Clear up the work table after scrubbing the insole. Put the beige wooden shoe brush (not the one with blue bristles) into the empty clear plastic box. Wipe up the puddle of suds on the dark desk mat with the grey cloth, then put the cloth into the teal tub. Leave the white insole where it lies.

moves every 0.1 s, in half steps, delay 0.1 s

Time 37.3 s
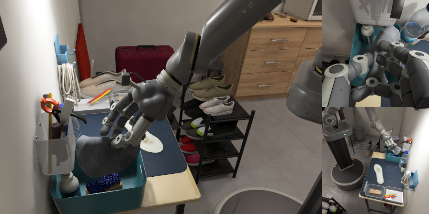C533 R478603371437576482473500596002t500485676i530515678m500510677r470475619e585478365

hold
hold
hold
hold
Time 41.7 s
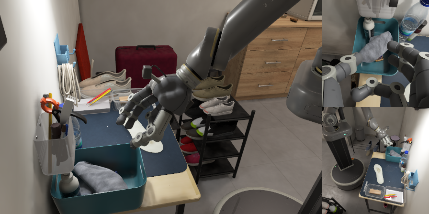C533 R489599374434573481473500596052t500461676i530531678m500537678r470475619e594474363

hold
R502498501
hold
hold
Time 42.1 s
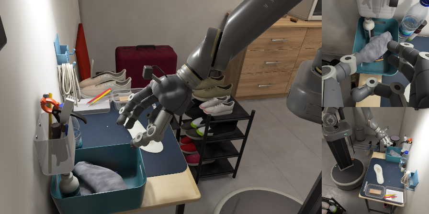C533 R489600374434573482473500596052t500461676i530531678m500537678r470475619e594474363

hold
hold
hold
hold
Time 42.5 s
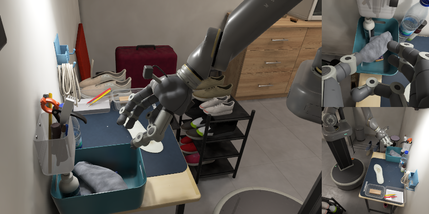C533 R489599374434573482473500596052t500461676i530531678m500537678r470475619e594474363

hold
hold
hold
hold
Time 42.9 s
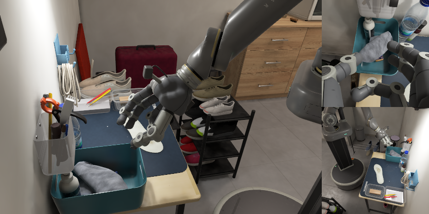C533 R489599374434573482473500596052t500461676i530531678m500537678r470475619e594474363

hold
hold
